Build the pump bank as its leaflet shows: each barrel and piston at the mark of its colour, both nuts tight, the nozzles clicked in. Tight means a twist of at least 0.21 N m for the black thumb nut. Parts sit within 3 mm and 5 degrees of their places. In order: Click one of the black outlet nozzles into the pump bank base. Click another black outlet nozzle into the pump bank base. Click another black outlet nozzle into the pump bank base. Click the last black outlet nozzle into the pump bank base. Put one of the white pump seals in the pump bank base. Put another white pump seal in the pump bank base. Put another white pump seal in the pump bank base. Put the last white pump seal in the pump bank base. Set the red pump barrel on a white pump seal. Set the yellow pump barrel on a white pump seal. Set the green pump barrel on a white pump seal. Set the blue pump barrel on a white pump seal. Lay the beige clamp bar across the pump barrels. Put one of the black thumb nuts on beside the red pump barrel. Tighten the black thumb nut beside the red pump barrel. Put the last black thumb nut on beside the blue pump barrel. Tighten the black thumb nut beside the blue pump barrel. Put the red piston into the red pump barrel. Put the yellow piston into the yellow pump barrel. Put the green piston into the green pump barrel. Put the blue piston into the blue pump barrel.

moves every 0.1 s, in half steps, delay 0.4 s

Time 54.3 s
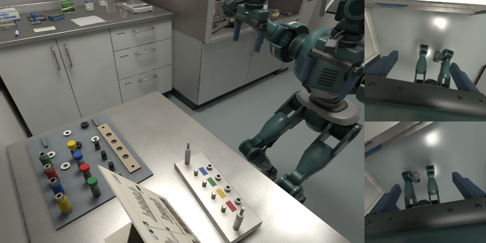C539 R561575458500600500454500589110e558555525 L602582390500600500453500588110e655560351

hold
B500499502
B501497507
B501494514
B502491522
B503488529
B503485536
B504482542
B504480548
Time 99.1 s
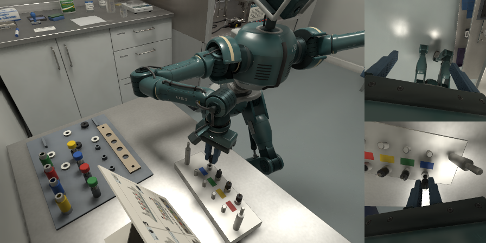C539 R526633366500600500421500561015e470593415 L660582415500600500406500465110e706560463

R500524500
R500524500
R500520500
R500514500
R500506500
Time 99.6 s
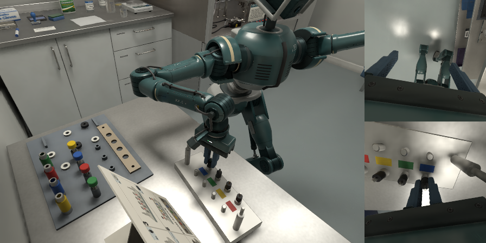C539 R526637365500600499421501561015e470594416 L660582415500600499406500465110e706560463

R500496500
R500494500
hold
hold
hold
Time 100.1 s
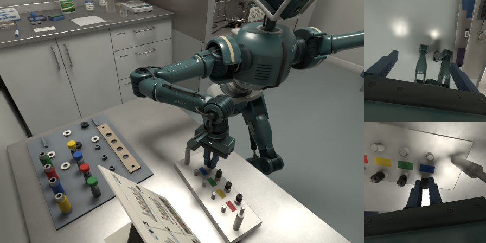C539 R526638365500600500421500561015e470594416 L660582415500600500406500465110e706560463

R500494500500500500523
hold
hold
hold
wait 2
R500496500
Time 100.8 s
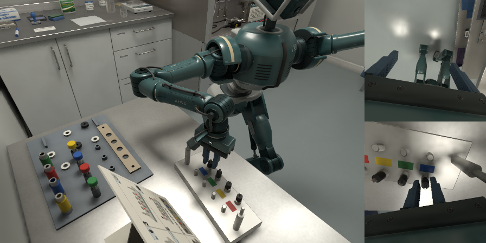C539 R526637365500600500421500561027e470594416 L660582415500600500406500465110e706560463

R502476499
R500452500
R494430501498500501500
R482416499
R460422499498502501500
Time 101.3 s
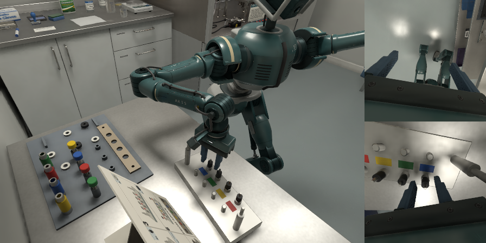C539 R525636365500600500421500561038e470594416 L660582415500600500406500465110e706560463

R436436501497502503500
R413460503497502503500
R400482502497504503500
R393496503495504504500
R394504505495502504500
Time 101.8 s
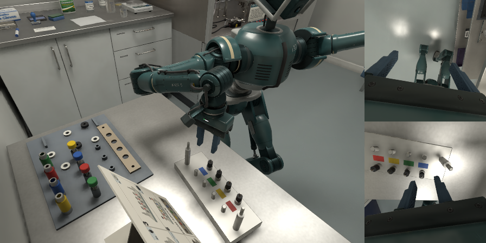C539 R519617365500600498421501562038e470591415 L660582415500600500406500465110e706560463

R396506504495502504500
R395506502495502504500e482500548
R393506503495502504500
R395506502495504504500
R395506502494504507500
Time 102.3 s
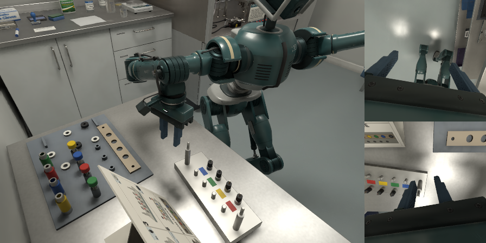C539 R491613366497600494423501564038e463589430 L660582415500600500406500465110e706560463

R393506503494502507500
R393506503495502504500
R395506502495504504500
R394506500494504505500
R393506501494504505500
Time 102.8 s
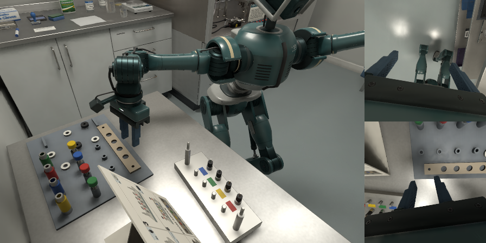C539 R461615367492599490425501566038e460588442 L660582415500600500406500465110e706560463

R395512502495502504500
R397520501496502506500
R405536500496502506500
R414552500495502504500
R434570500495502504500
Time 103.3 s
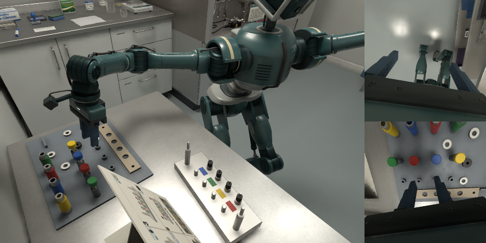C539 R432617368489598486427501568038e460587445 L660582415500600500406500465110e706560463

R457580498497502503500
R477570498
R490554498498502501500
R497530499
hold
